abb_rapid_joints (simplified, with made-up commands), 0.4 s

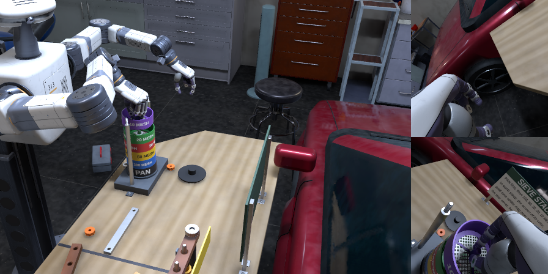R joints 107 19 -85 129 73 -99 106, 394 10 248, 0 0 -100, 100 3 0, 1, tips 15 34 124, 16 55 126, 7 45 63, -11 43 56, -22 42 51. L joints 94 93 -96 117 70 -55 32, 476 446 146, 0 0 -100, -100 -4 0, 22, tips 15 -21 125, 15 -73 126, 6 -44 74, -10 -40 66, -21 -39 60. Torso joints 683. Base. Camera 766 -1144 917, -10 84 -53, 99 14 3
T_ROB_R: MoveAbsJ [106.7,18.7,-85.4,129.0,73.1,-99.3,106.4], v10, fine, tool0;
T_ROB_R: g_MoveTo 1.0;
T_ROB_R: Set_thumb [14.9,33.8,124.1];
T_ROB_R: Set_index [16.1,54.9,125.9];
T_ROB_R: Set_middle [6.7,44.7,62.8];
T_ROB_R: Set_ring [-10.6,43.0,56.0];
T_ROB_R: Set_little [-22.2,42.0,50.6];
T_ROB_L: MoveAbsJ [94.1,93.5,-96.2,117.0,70.2,-55.4,31.7], v10, fine, tool0;
T_ROB_L: g_MoveTo 21.6;
T_ROB_L: Set_thumb [15.4,-21.5,124.6];
T_ROB_L: Set_index [15.3,-72.6,125.8];
T_ROB_L: Set_middle [6.1,-43.6,74.1];
T_ROB_L: Set_ring [-9.8,-40.2,66.2];
T_ROB_L: Set_little [-21.3,-38.7,59.6];
Set_torso [683.3];
Set_base [0.0,0.0,0.0];

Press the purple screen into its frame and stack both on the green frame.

T_ROB_R: MoveAbsJ [105.9,18.8,-86.6,130.0,70.3,-99.2,107.2], v20, fine, tool0;
T_ROB_R: g_MoveTo 0.0;
T_ROB_R: Set_thumb [16.9,46.1,120.9];
T_ROB_R: Set_index [18.1,42.3,121.0];
T_ROB_R: Set_middle [6.7,44.6,63.4];
T_ROB_R: Set_ring [-10.8,43.2,56.0];
T_ROB_R: Set_little [-21.8,42.1,50.4];
T_ROB_L: g_MoveTo 21.1;
T_ROB_L: Set_thumb [15.4,-21.2,124.7];
T_ROB_L: Set_index [15.3,-72.2,125.8];
T_ROB_L: Set_middle [6.1,-43.0,73.9];
T_ROB_L: Set_ring [-9.8,-40.1,66.2];
T_ROB_L: Set_little [-20.6,-38.9,59.1];
